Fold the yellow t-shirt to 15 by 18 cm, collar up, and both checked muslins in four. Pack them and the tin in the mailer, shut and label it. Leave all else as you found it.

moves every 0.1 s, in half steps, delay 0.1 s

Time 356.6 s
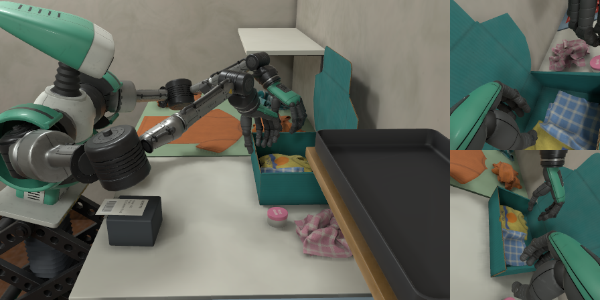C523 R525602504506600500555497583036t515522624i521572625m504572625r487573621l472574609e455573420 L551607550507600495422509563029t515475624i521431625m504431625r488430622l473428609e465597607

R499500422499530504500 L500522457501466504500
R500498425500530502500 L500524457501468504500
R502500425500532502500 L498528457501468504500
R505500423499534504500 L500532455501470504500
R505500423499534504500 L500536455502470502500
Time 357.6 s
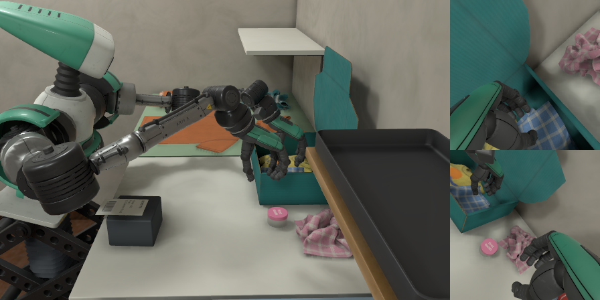C523 R525603462501600500593499536036t515522624i521572625m504572625r487573621l472574609e437573402 L551625527500600499400500509029t515475624i521431625m504431625r488430622l473428609e471600590

R513506443498528502500 L499564482500486500500
R514504458498522500500 L500556490500490500500
R511504474498514500500 L502540492500494500500
R505502487500508500500 L501520496e498502500
hold
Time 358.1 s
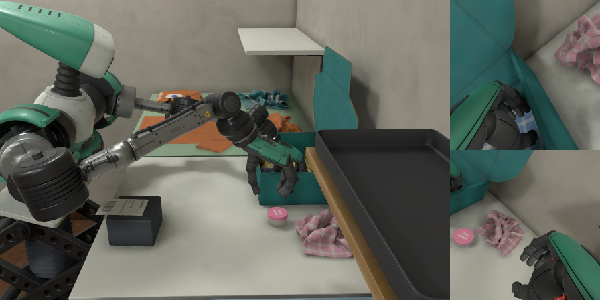C523 R528605449500600500599500514036t515522624i521572625m504572625r487573621l472574609e435574400 L551640522500600500400500496029t515475624i521431625m504431625r488430622l473428609e471606585

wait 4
R500498500
hold
hold
R500498502
hold
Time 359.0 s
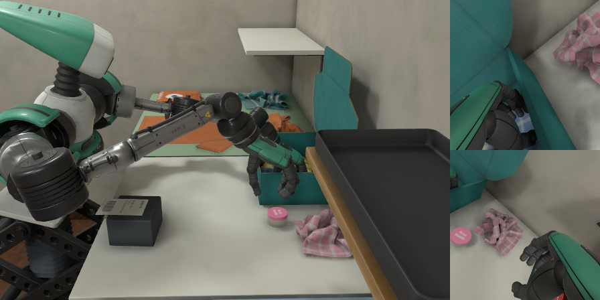C523 R528605448500600500599500513036t515522624i521572625m504572625r487573621l472574609e435574400 L551641522500600500400500496029t515475624i521431625m504431625r488430622l473428609e471605585

hold
L498506500
L498514500
L500518502
L500516502
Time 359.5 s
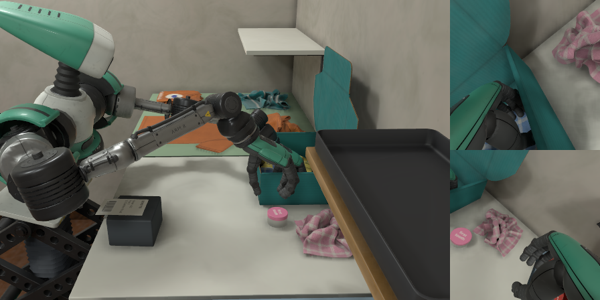C523 R528605449500600500599500513036t515522624i521572625m504572625r487573621l472574609e435574400 L551642522500600500400500496029t515475624i521431625m504431625r488430622l473428609e471606585

L500516500
L500516500
hold
hold
Li501499500
hold
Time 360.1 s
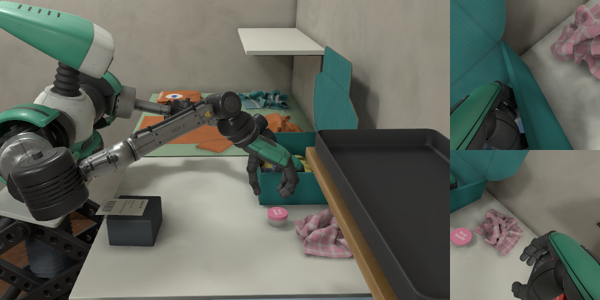C523 R528605449500600500599500513036t515522624i521572625m504572625r487573621l472574609e435574400 L551646522500600500400500496029t515475624i521431625m504431625r488430622l473428609e470607585

Lt501498500i500501500m500502500r500502500l500502500
L500504500t500495500i500504500m500504500r500505500l500505500
Lr500505500
Lt500495500i500504500m500504500r500505500l500505500
Lt500495500i500504500m500504500r500505500l500505500
Lt501495500i500504500m500504500r500505500l500505500
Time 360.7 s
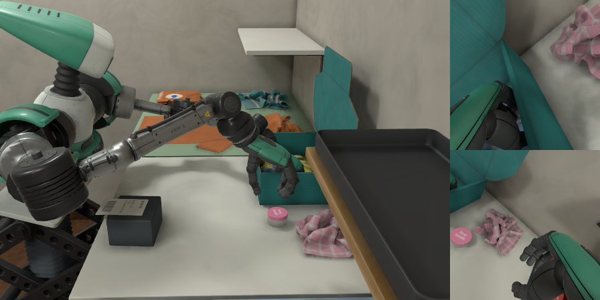C523 R528605449500600500599500513036t515522624i521572625m504572625r487573621l472574609e435574400 L551646522500600500400500496022t514472625i521435625m504435625r488436622l473434609e470608585

Lt501494500i500505500m500505500r500505500l500505500
Lt501493499i500505500m500505500r500505500l500505500
Lt501493499i500505500m500505500r500505500l500505500
Lt500493499i500505500m500505500r500505500l500506500
Lt500495500i500506500m500505500r500505500l500506500
